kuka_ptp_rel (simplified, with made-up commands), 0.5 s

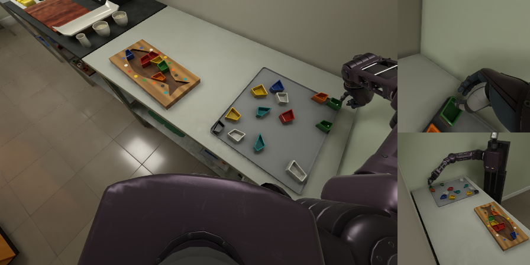R joints 94 53 -128 52 70 -71 131, 523 -574 51, 23 -16 -96, -43 -90 5, 15, tips 12 25 105, 20 53 106, 5 53 105, -8 34 56, -17 33 50. Torso joints 666. Base. Camera 111 3 504, 41 5 -91, 11 -99 0

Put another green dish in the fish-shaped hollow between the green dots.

PTP_REL {A1 -2.06, A2 -0.41, A3 0.53, A4 -1.07, A5 -0.05, A6 1.24, A7 0.50}
GRIP(14.5)
